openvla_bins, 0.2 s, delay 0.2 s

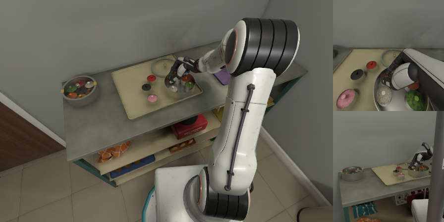R 25 -189 916, -56 55 62, -16 -81 57, 0, tips 21 50 177, 23 80 178, 9 63 93, -14 59 83, -31 58 75. Camera 716, 0 -57 -82

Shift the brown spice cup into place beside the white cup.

128 129 129 128 128 128 0 128 130 127 128 127 128 128 128 128 128 129 127 128 128 128
